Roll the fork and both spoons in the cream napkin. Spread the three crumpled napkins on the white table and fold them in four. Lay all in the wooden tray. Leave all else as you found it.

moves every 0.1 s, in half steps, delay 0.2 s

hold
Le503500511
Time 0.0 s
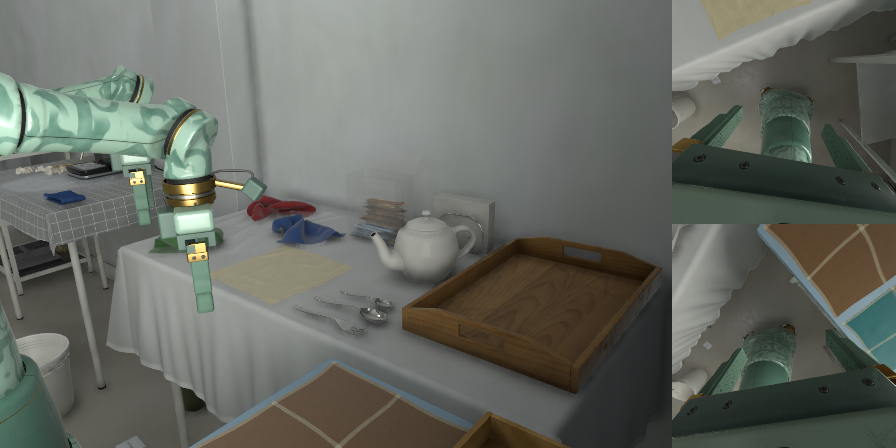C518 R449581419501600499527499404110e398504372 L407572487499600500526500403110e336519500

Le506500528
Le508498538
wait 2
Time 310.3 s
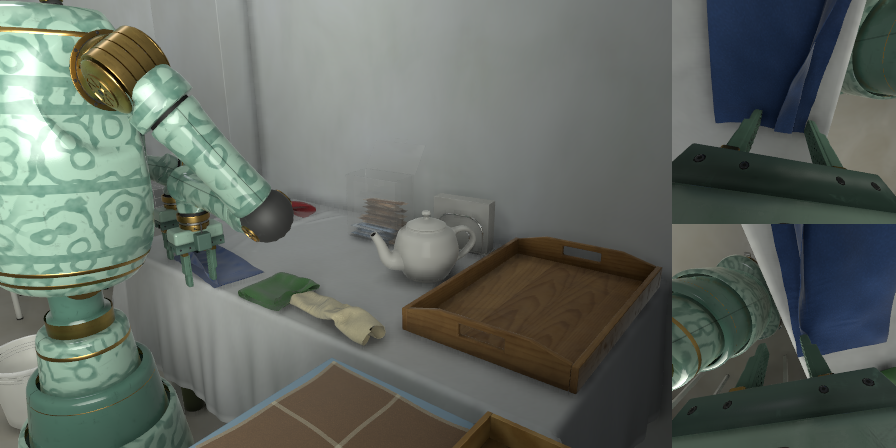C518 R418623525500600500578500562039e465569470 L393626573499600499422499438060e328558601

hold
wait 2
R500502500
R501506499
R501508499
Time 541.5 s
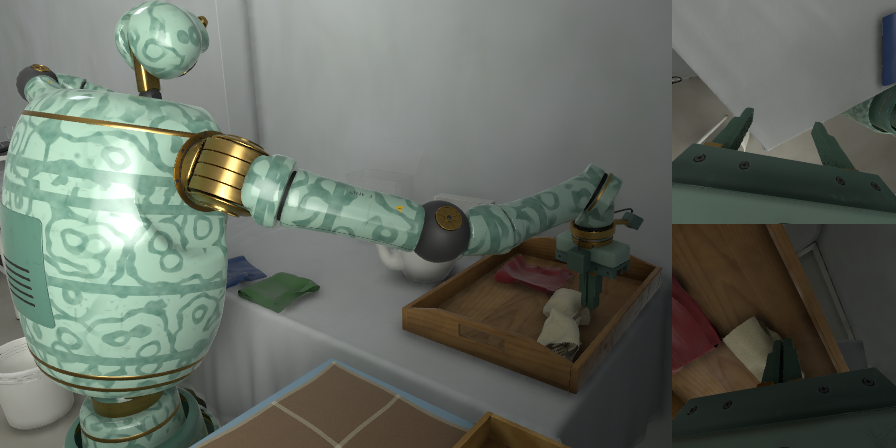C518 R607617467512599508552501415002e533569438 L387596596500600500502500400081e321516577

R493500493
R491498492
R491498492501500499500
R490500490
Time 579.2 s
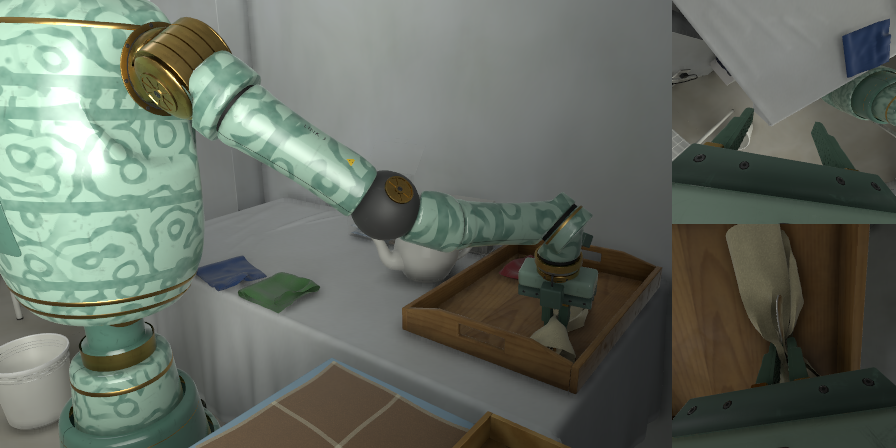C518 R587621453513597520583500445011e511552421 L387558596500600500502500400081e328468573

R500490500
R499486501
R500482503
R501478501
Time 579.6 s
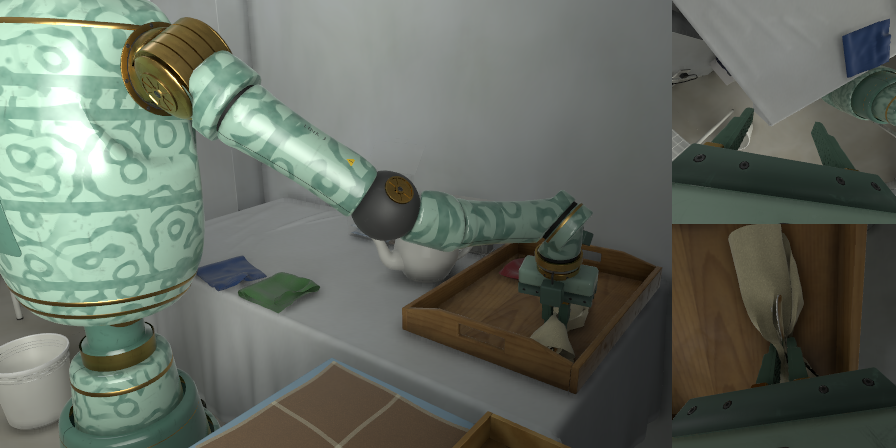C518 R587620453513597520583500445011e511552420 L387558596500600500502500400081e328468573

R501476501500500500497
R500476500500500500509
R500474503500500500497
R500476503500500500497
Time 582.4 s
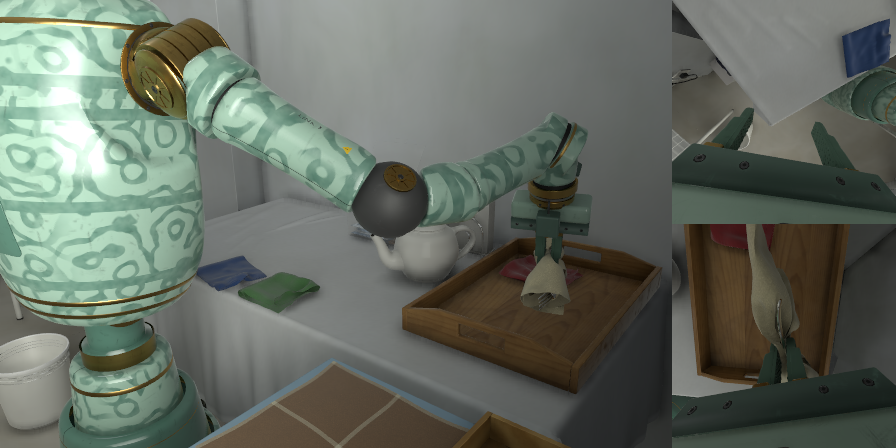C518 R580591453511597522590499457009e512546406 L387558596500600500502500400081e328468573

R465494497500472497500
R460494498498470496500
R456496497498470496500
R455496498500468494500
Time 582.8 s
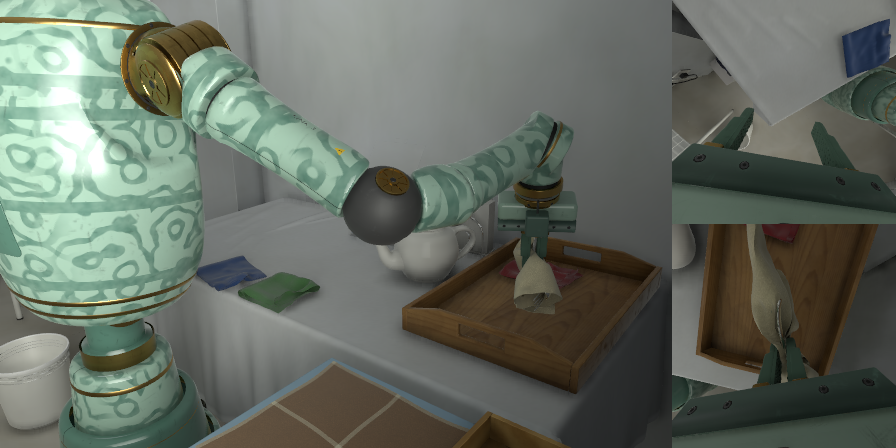C518 R573590452510597523597496475009e509546400 L387558596500600500502500400081e328468573

R453496500500468494500
R452496501500468494500e478506474
R452496501500468494500e478506476
R452496501500470494500e478506479
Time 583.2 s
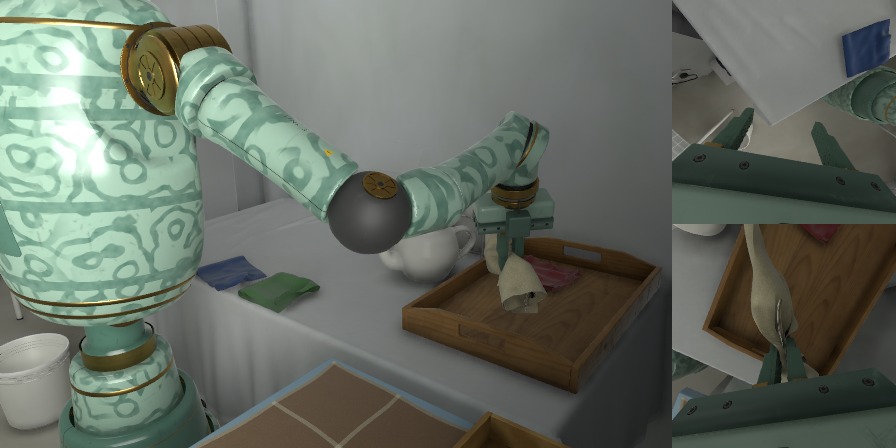C518 R564590452509597525600492498009e505546393 L387558596500600500502500400081e328468573

R452496504501472496500
R455498507500476497500
R456498508500478497500
R455498509501480496500
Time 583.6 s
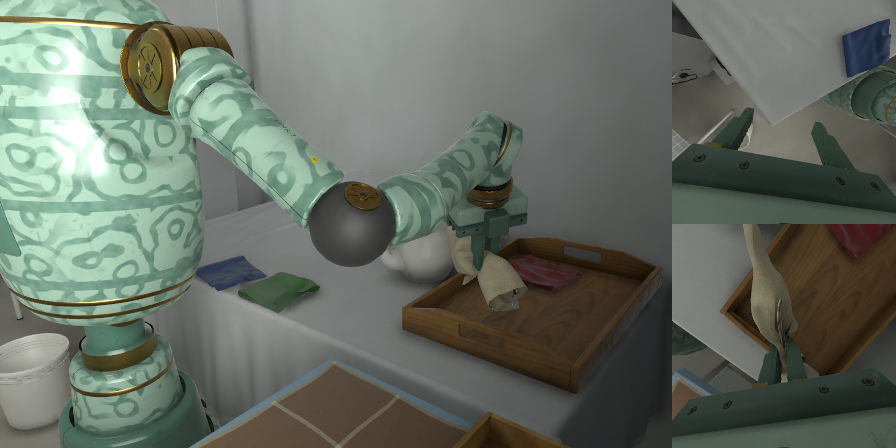C518 R553589453507596527597487519009e500548388 L387558596500600500502500400081e328467573

R454500514501482496500
R449500518501484496500
R447500521503484497500e480516495
R442502522503484497500
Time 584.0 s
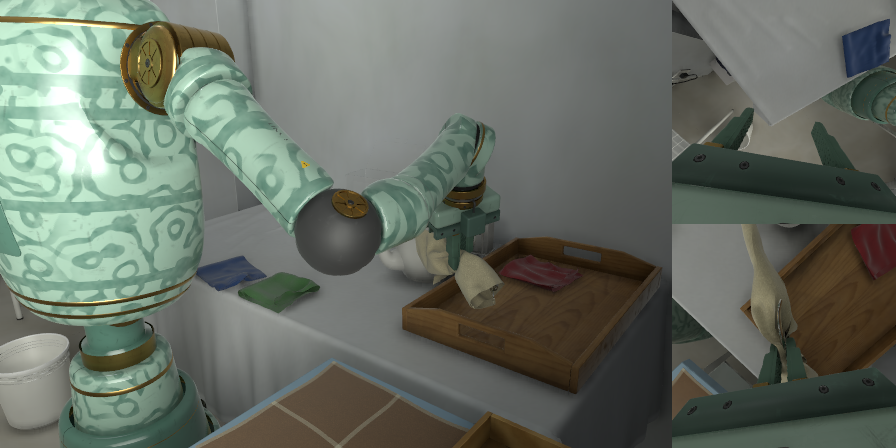C518 R544589456506596528593484533009e496549385 L387558596500600500502500400081e328467573

R440504525503482494500
R438504527503484494500
R440504528504484496500
R441504530504486496500e477522503
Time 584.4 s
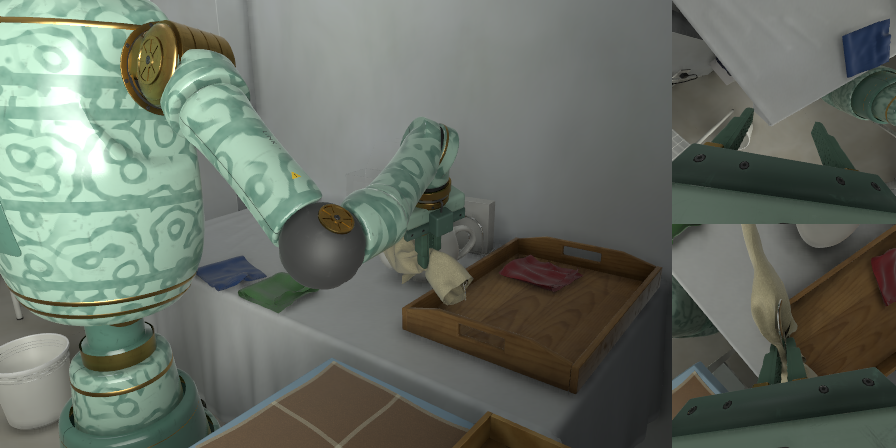C518 R531590461506595530588480544009e491552383 L387558596500600500502500400081e328467573

R443504528506486494500e476526505
R447506527506488494500e479522505
R451506525504490496500e482520507
R457506522503492494500
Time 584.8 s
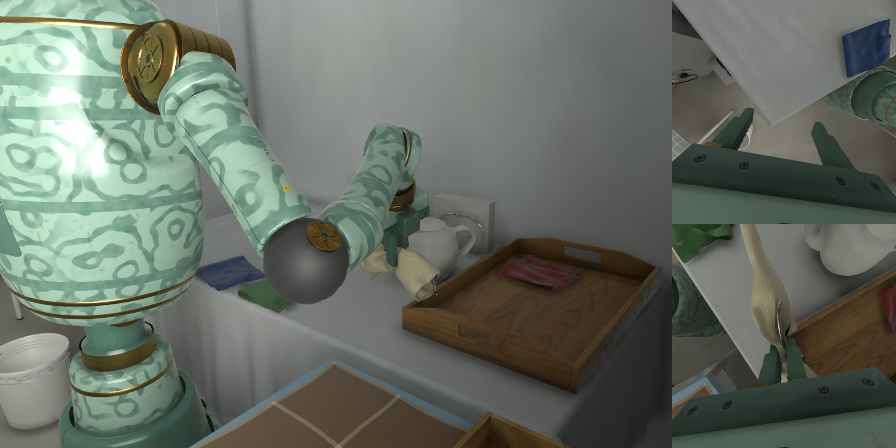C518 R519591467507594534582475552009e487556384 L387559596500600500502500400081e328467573

R464506521503492494500
R471508516503494497500
R479508513503496497500
R486512509503498497500
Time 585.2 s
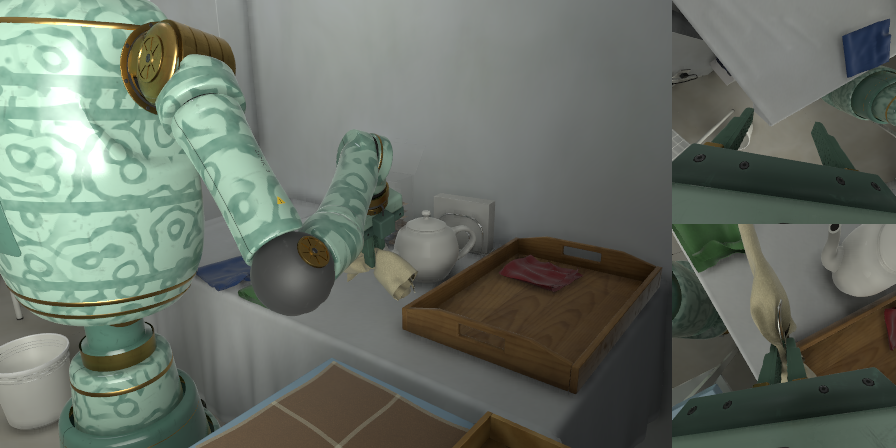C518 R510593472508593537577471556009e483560385 L387558596500600500502500400081e328467573

R490514507503500497500
R493520507503502497500
R494524506503502497500e469522509
R494528506503500497500
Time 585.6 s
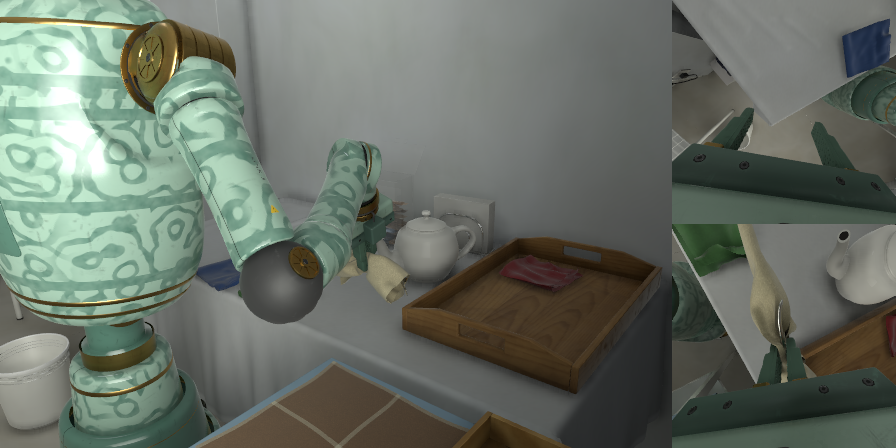C518 R508596474510592539576468556009e480563386 L387558596500600500502500400081e328468573

R496530507503500497500
R497530506503500497500
R497528506503500497500
R497526503501500496500
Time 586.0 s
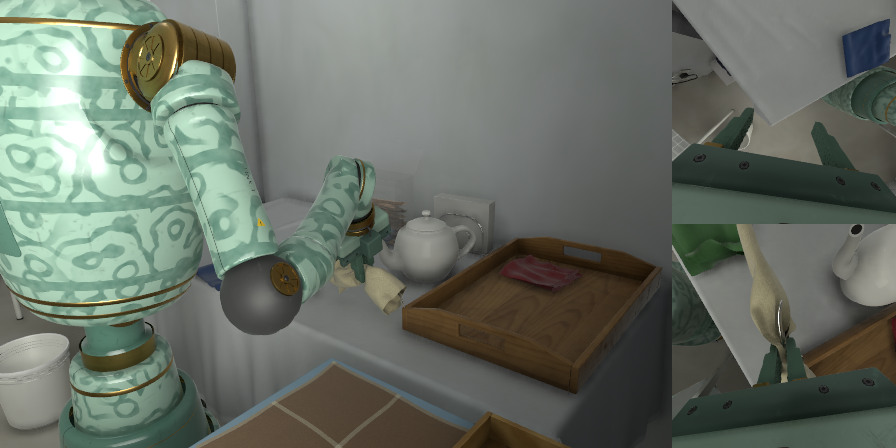C518 R507603476512591540576466555009e473567388 L387558596500600500502500400081e328468573

R497522503
R499516501501502499500
R499510501
R500504500501500499500
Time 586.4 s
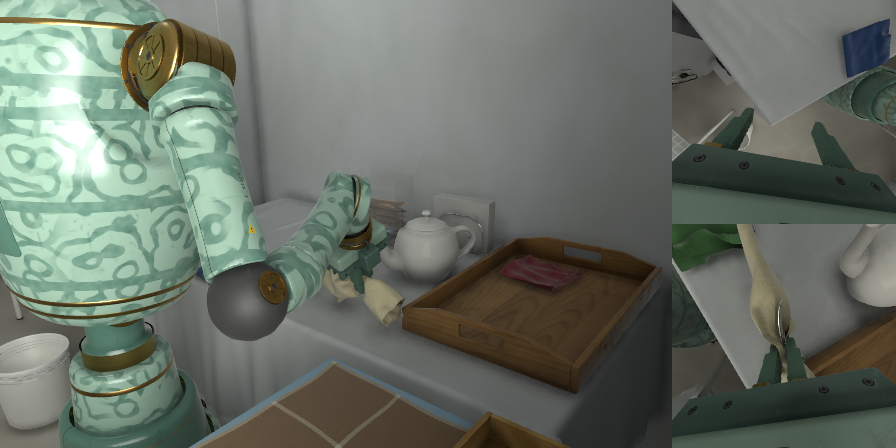C518 R506608477513590541575464555009e469569389 L387558596500600500502500400081e328468573

hold
R500498500
hold
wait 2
Re518488493
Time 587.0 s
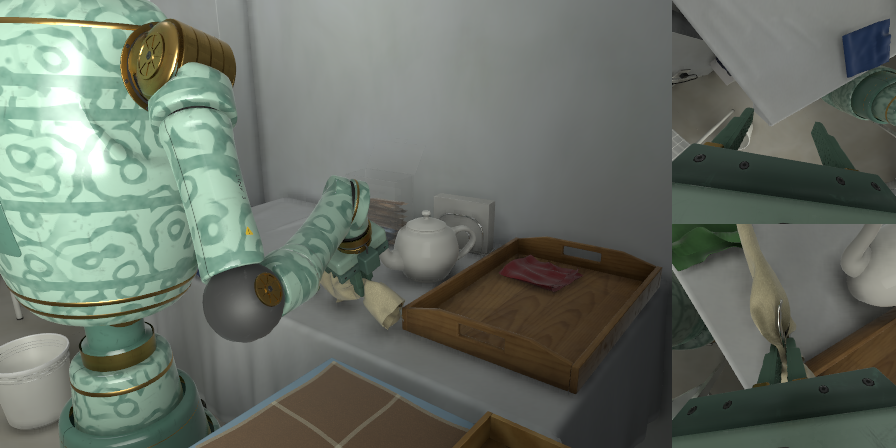C518 R506609477514590542575463554009e468570389 L387558596500600500502500400081e328468573

Re545468479
Re560456475
Re563450477
Re563448483
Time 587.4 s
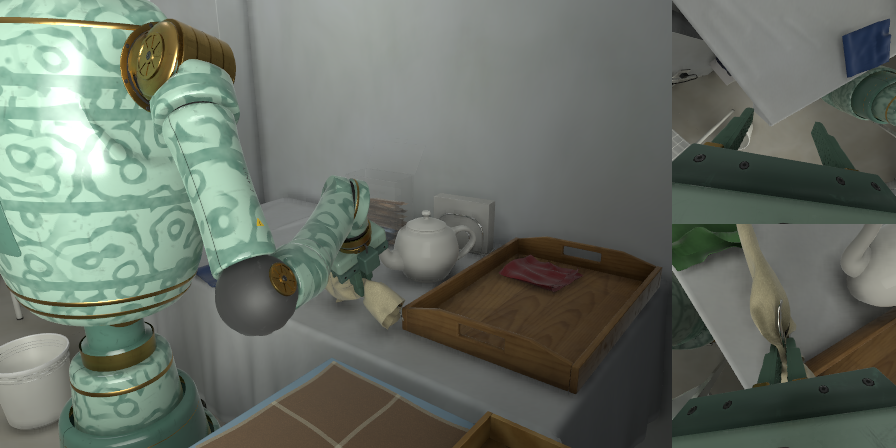C518 R506609477514590542575463554009e472567387 L387558596500600500502500400081e328468573

Re556452487
hold
hold
hold
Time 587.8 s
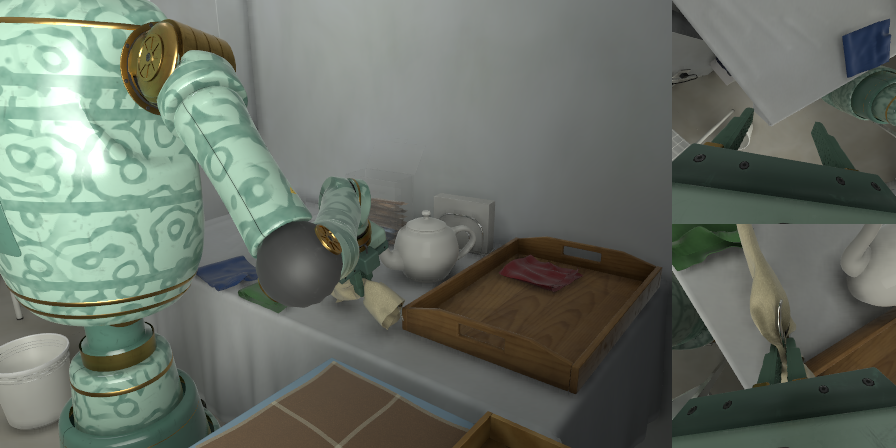C518 R506609477514590542575463554009e485557383 L387558596500600500502500400081e328468573

R499502499
R497506497
R494510494
R493512493501500499500
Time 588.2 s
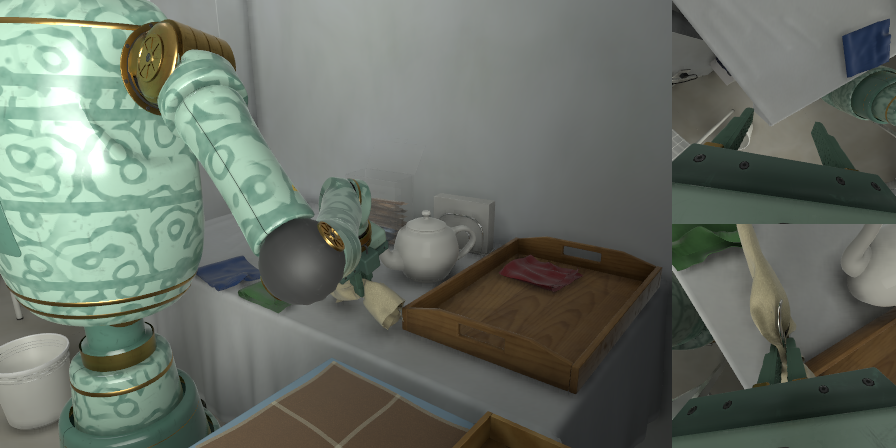C518 R506610477514590542575463554009e486556383 L387558596500600500502500400081e328468573

R491516495
R491518495500500497500
R491516495
R491516492
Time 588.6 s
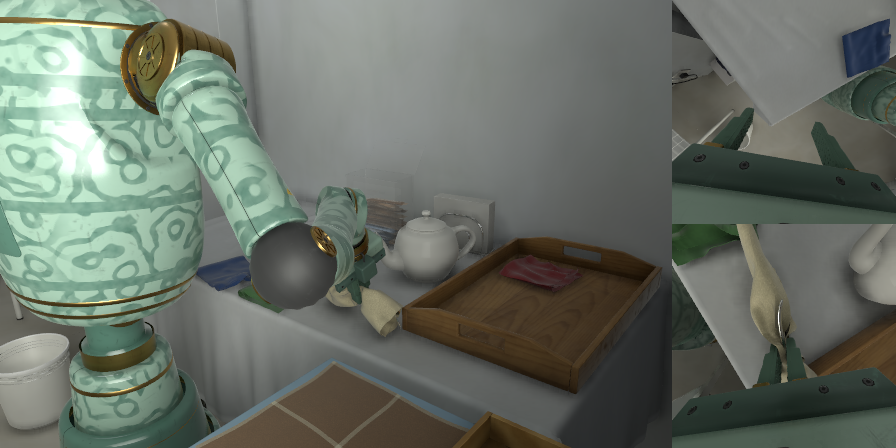C518 R505613476515589542575462554009e484556382 L387558596500600500502500400081e328468573

R493516490
R491514492
R491512492
R491514492
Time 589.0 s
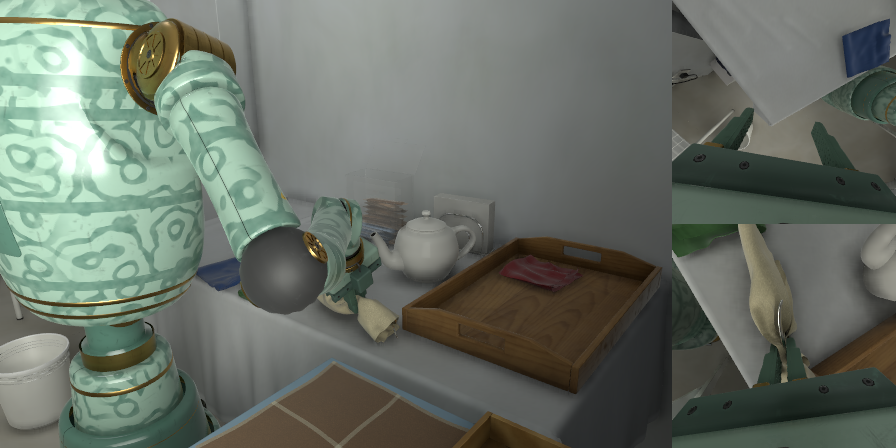C518 R503617474515589542575462554009e481557381 L387558596500600500502500400081e328468573

R490514490
R490514490
R491512492
R493510493
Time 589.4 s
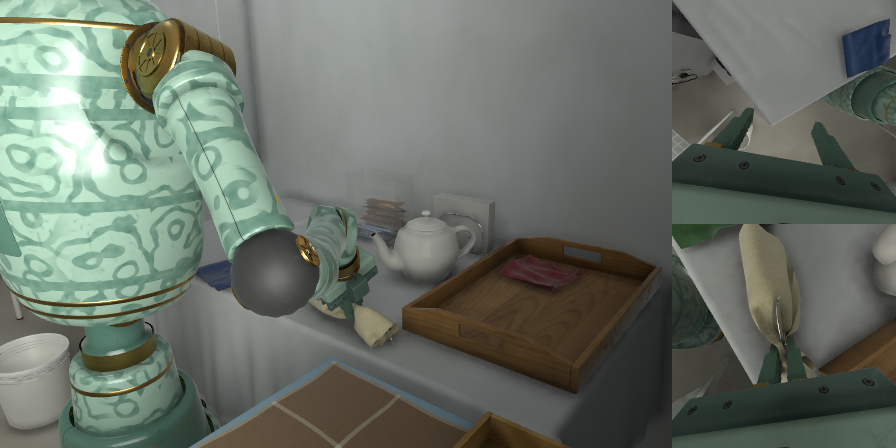C518 R501620472515589542575462554009e479557380 L387558596500600500502500400081e328468573

R494508494
R496504496
hold
hold
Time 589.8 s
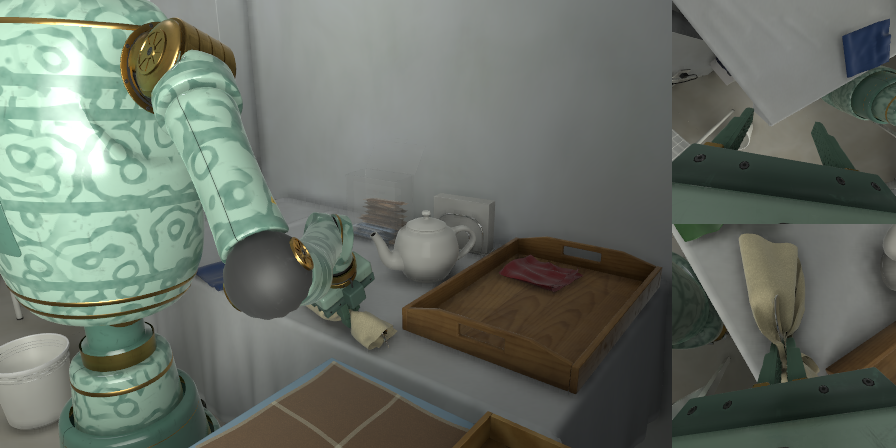C518 R500622471515589542575462554009e477558379 L387558596500600500502500400081e328468573

R500500500
hold
hold
hold
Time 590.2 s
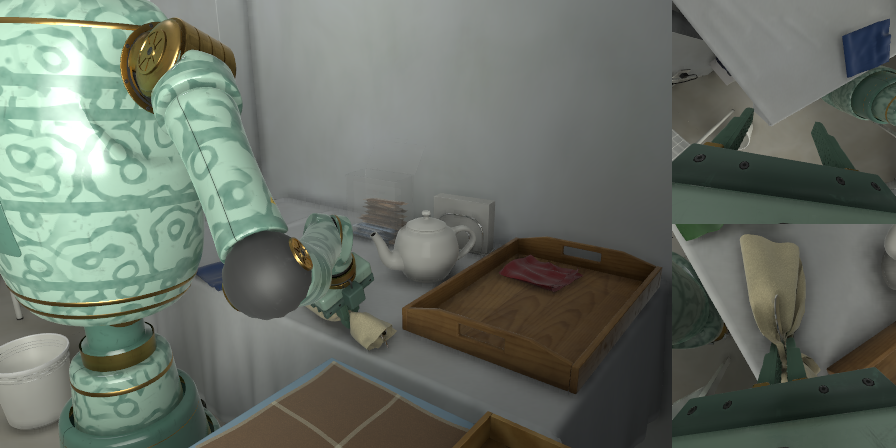C518 R500622471515589542575462554009e477557379 L387558596500600500502500400081e328468573

hold
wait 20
R500498500501500501507
R501498501501500501515
R503498503
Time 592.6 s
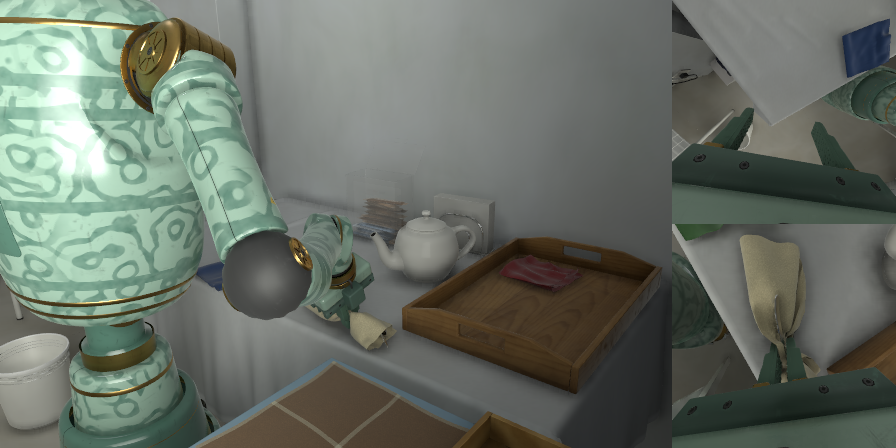C518 R500622471515589542575462554010e477558379 L387558596500600500502500400081e328468573

R503496503500500500507
R503494503
R503494503500500500507
R504496504
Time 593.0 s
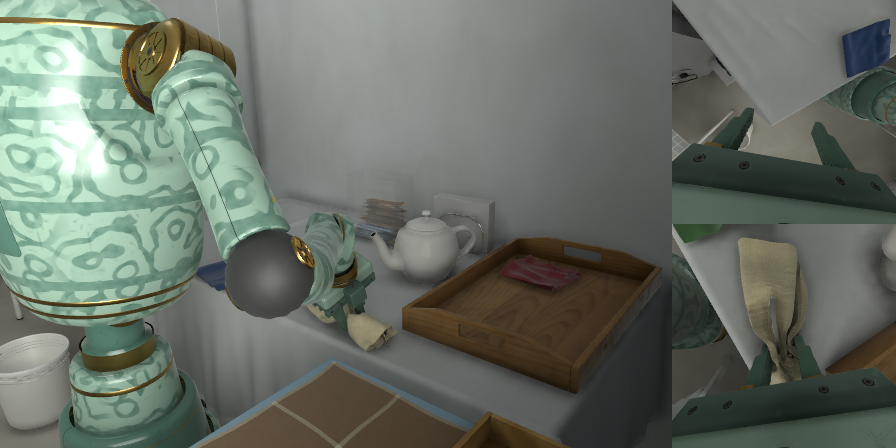C518 R500621472515589542575462554031e478557379 L387558596500600500502500400081e328468573

R503496503501500499507
R503496500
R501498501
R501498501
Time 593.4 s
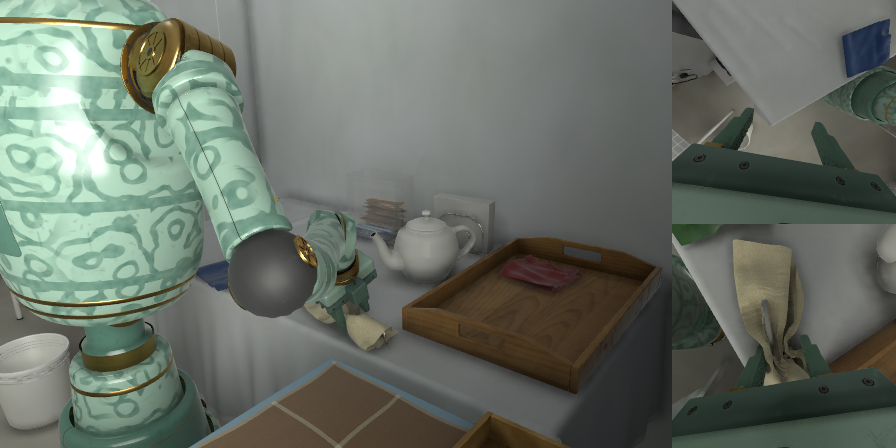C518 R501621472515589543575461554045e478557379 L387558596500600500502500400081e328468573

hold
hold
hold
R499496499499500501500
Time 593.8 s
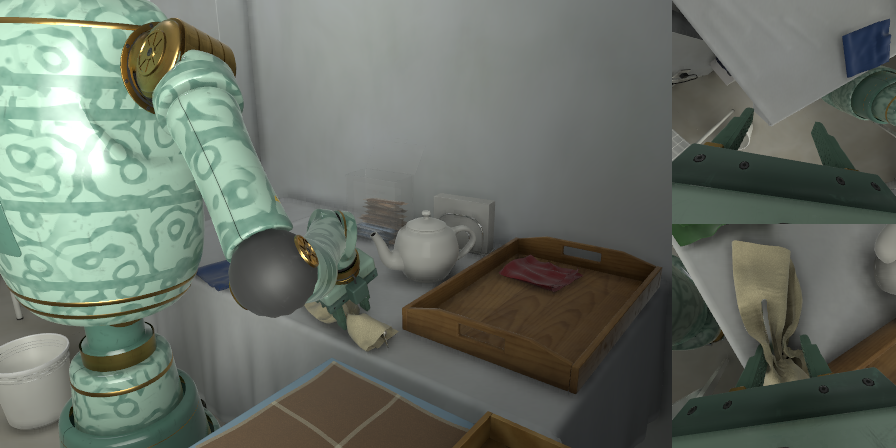C518 R501620472515589543575461554045e479557379 L387558596500600500502500400081e328468573

R499490499497500503503
R499482499494500503500
R497476497492500506500
R494470497490500507500
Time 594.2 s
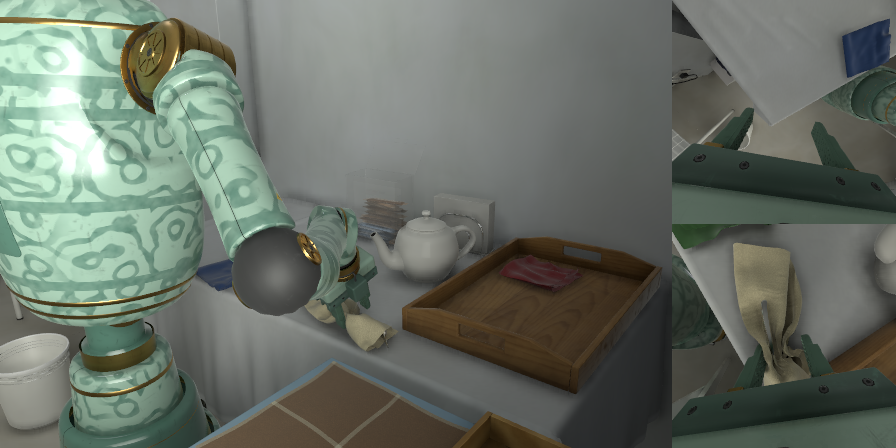C518 R501619472514590542575463554048e480557379 L387558596500600500502500400081e328468573

R494470497490498507500
R496472499490498507500
R496474502490500507500
R494478506489498509500
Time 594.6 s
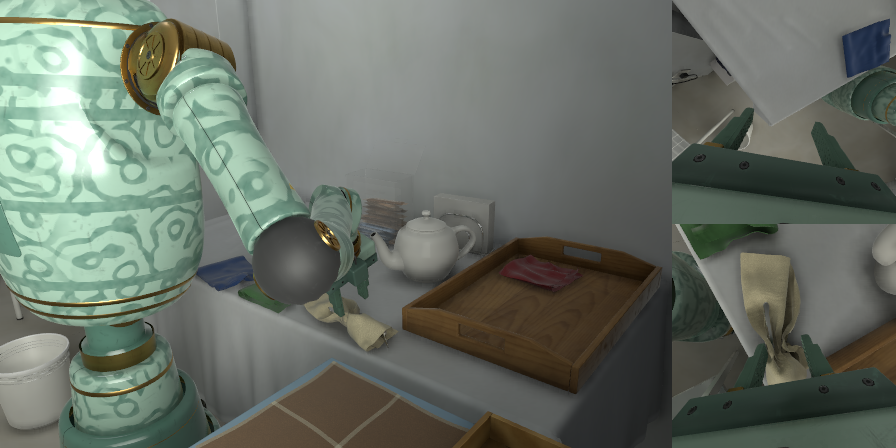C518 R500613472510593535577470557048e485555381 L387558596500600500502500400081e328468573

R493480510489496509495
R489480517486496509500
R486480523486494509496
R486482526486494509500
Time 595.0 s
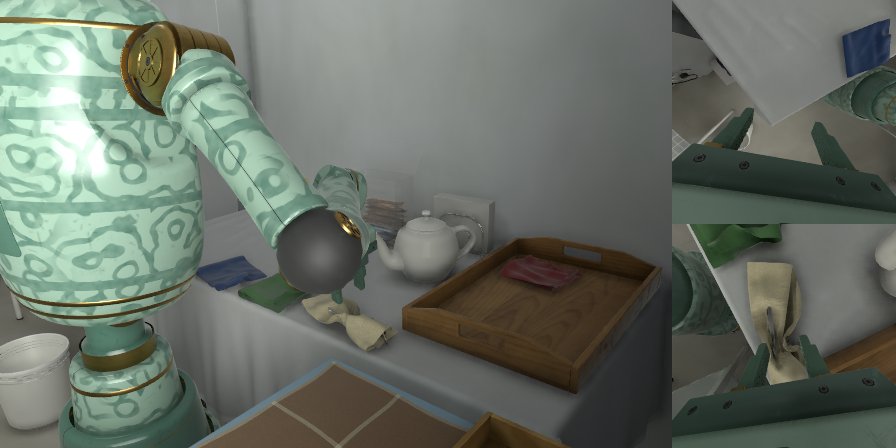C518 R499608473504596528577480560043e491554385 L387558596500600500502500400081e328468573

R488484524487494507496
R489488520492494506500
R490492513493496504500
R494496506
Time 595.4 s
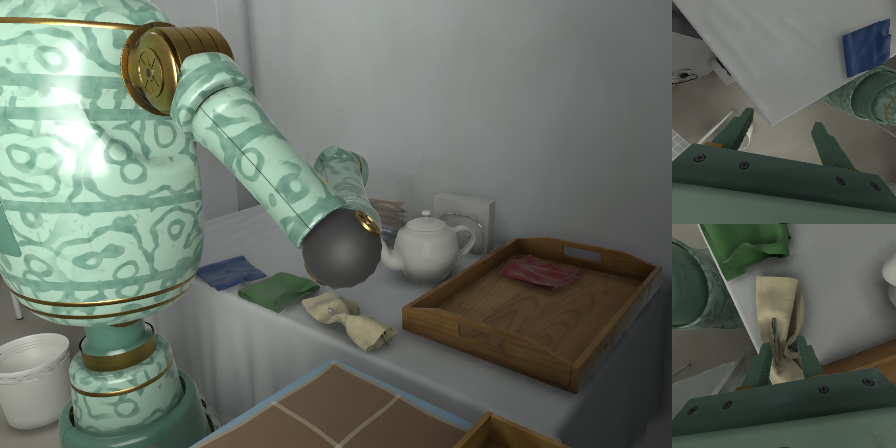C518 R496605478498598518575490565035e497557395 L387558596500600500502500400081e328468573

hold
hold
hold
R499500501500502500500
R497500503499504501500
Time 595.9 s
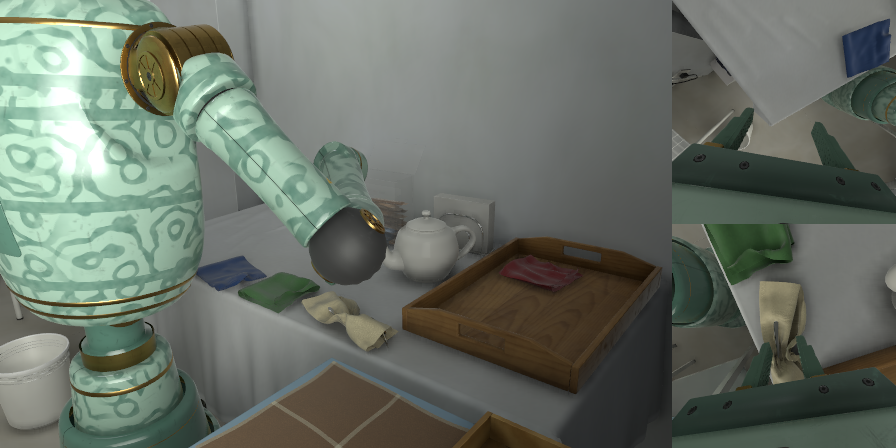C518 R495604479496599516575493566035e498558399 L387558596500600500502500400081e328468573

R494498506499508501500
R490498507499512501500e493512510
R486500512499514501500
R485500513497518503500
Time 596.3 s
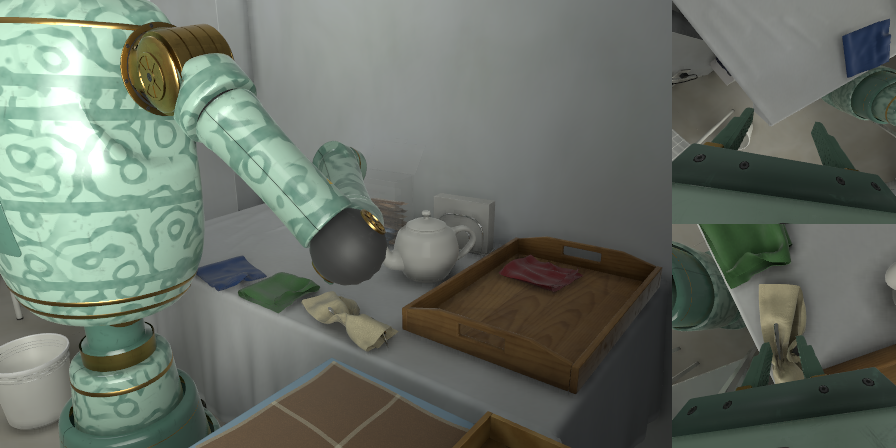C518 R495604480496599515578494562035e499559400 L387558596500600500502500400081e328468573

R483500515497522503500
R481498517497524503500
R478498520496526504500
R476498522494528503503
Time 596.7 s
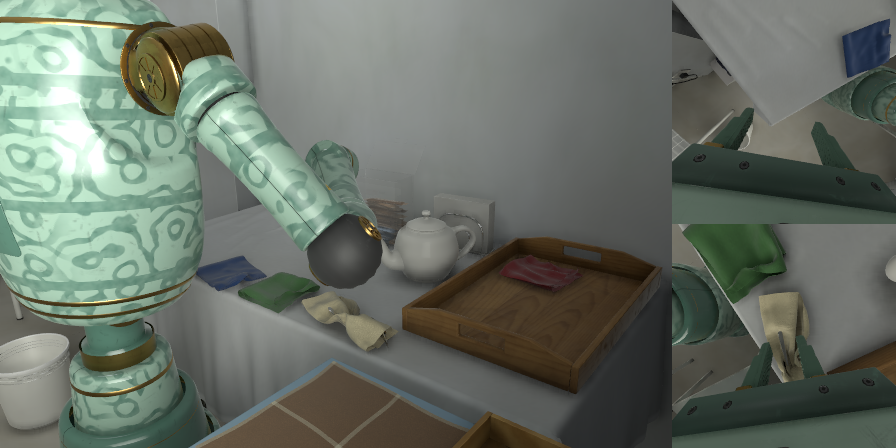C518 R491604483496599514586496551035e498562404 L387558596500600500502500400081e328467573

R476500522494530503500
R475500523497534503500
R474500525497534503500e491518538
R471498525494534503500e491518541
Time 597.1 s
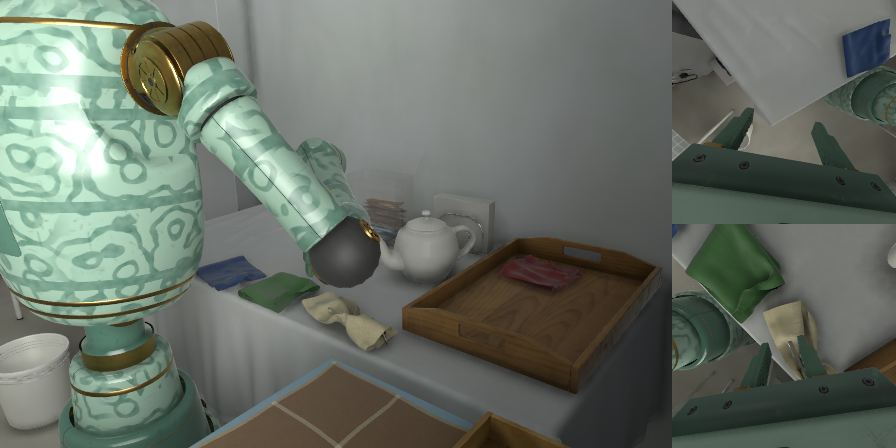C518 R486604488497599511595500531038e497565411 L387558596500600500502500400081e328467573

R472498526494536503500
R471500528494538503500
R471500528494536503500
R471498528496536502500
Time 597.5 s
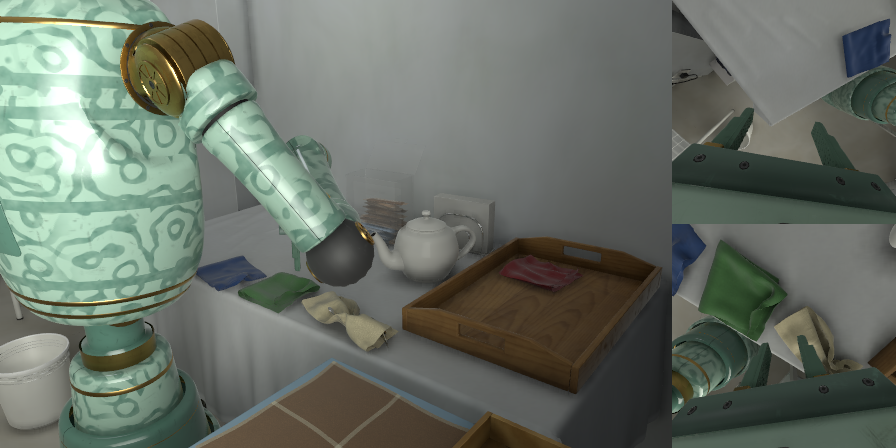C518 R481604494498600509600502505038e496568419 L387558596500600500502500400081e328467573

R472498526496536502500
R471498525496536502500e491508541
R472498523496536502500e490506540
R475498523496534502500
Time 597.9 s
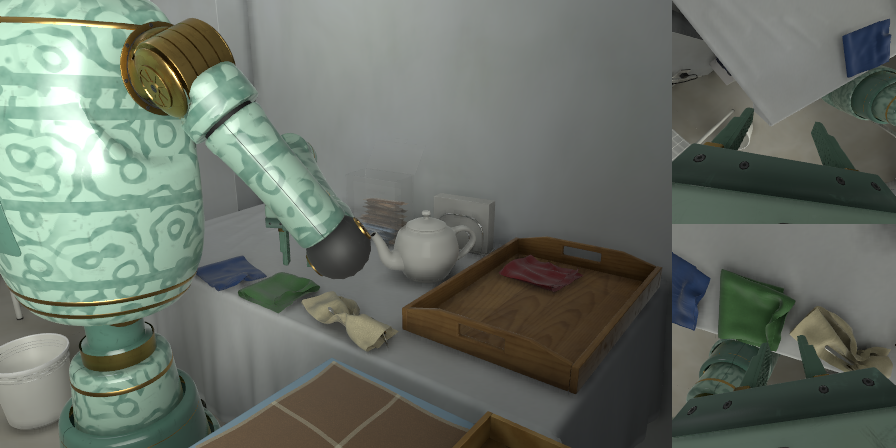C518 R474604500499600506597503478038e495569429 L387558596500600500502500400081e328467573

R475500523496532502500
R476500522497530500500
R478498520497528500500
R479498519497526500500
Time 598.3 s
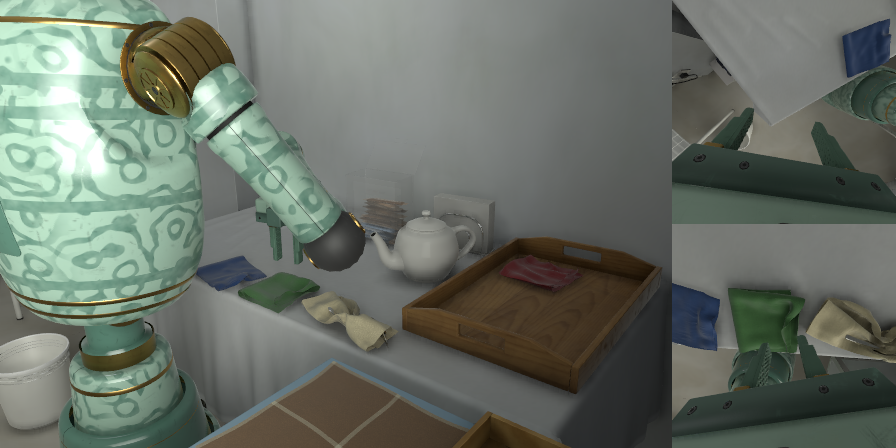C518 R469604505499600503589502454038e494570437 L387558596500600500502500400081e328467573

R482500516497522500500
R483498515497520500500
R486498512499516499500e508490521
R489498509500512500503e512488517
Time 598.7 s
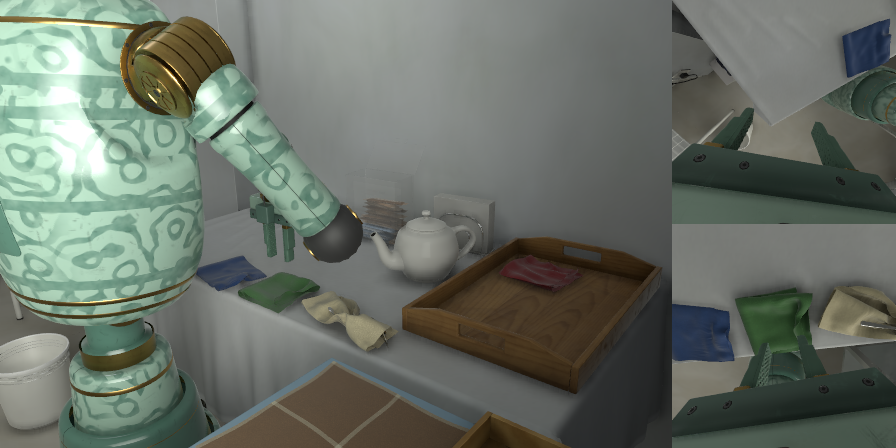C518 R465604509500600501579501438038e493569444 L387558596500600500502500400081e328467573

R493500504500510500500
R497500503
R499498501500502500500
hold
